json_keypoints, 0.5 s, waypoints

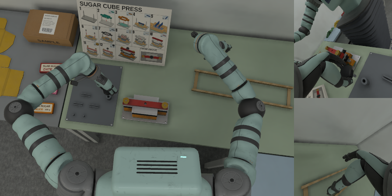R 616 -256 199, 0 0 -100, 44 -90 0, 81, tips 12 -11 103, 20 89 104, 6 90 105. L 449 212 133, 0 1 -100, 42 91 1, 36, tips 13 -15 104, 20 -63 105, 5 -63 105. Base. Camera 83 21 1234, 29 1 -96, 4 -100 0
{"right": {"points": [615.7, -255.3, 318.6, 593.6, -210.3, 198.5, 637.8, -300.7, 198.7], "thumb": [12.5, -10.5, 103.1], "index": [19.8, 89.4, 104.2], "middle": [5.5, 89.5, 105.2]}, "left": {"points": [448.5, 211.3, 253.1, 460.6, 237.2, 133.3, 437.5, 186.6, 132.9], "thumb": [12.7, -14.5, 104.2], "index": [19.9, -62.6, 105.3], "middle": [5.4, -62.9, 105.1]}, "base": [0.0, 0.0, 0.000]}

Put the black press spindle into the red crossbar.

{"right": {"points": [615.4, -255.2, 318.6, 593.4, -210.3, 198.5, 637.6, -300.6, 198.7], "thumb": [12.6, -9.9, 103.6], "index": [19.8, 89.4, 104.4], "middle": [5.4, 89.5, 105.1]}, "left": {"points": [428.3, 145.1, 318.9, 430.6, 166.2, 199.1, 427.4, 125.8, 198.8], "thumb": [13.7, -31.5, 101.2], "index": [18.9, -54.6, 104.3], "middle": [5.4, -54.0, 103.1]}}
